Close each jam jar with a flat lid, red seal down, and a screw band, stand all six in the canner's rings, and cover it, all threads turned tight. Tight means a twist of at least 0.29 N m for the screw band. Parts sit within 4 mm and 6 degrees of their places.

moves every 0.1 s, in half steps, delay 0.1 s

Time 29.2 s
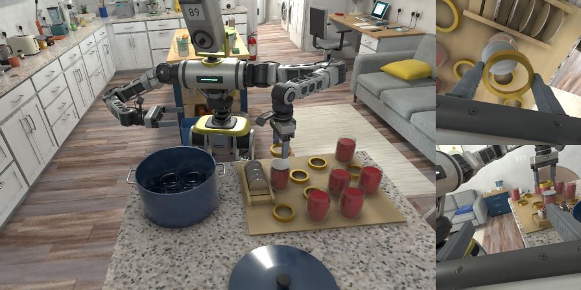C531 R450634524600500494494500400110e360638591 L543650474499600500479499598071e597598523

L501500490500498500500
hold
hold
L498524500500500498500
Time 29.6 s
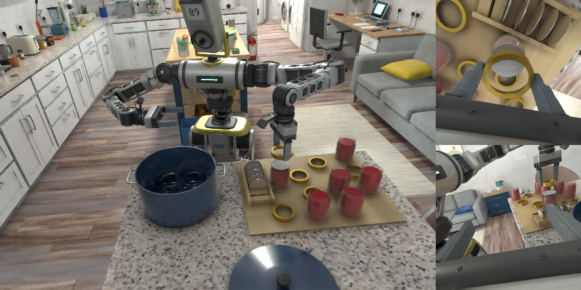C531 R450634524600501494494500400110e360638591 L543650471499600500476499597071e595597521

L496544499
L496546499
L498538500
L500530502
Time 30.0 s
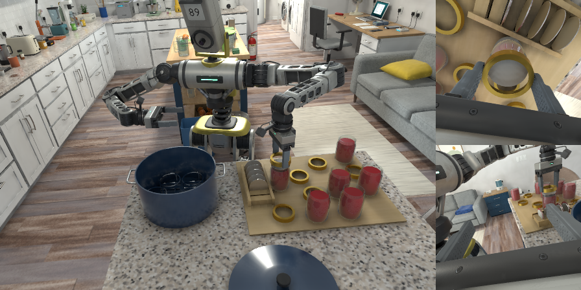C531 R450634524600501494494500400110e360638591 L542658471500600500476500597071e595599520

L500524500
L500514500
hold
L500504500
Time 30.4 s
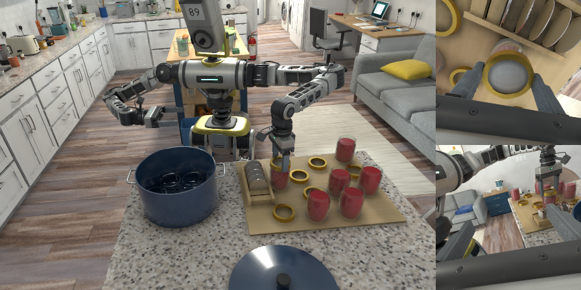C531 R450634524600501494494500400110e360638591 L542662471500600500476500597071e595600519

L500504500500500500500
L500504500500508500500
L500506500500546500500
L500506500500586500500e500498500
L500508500500606500500
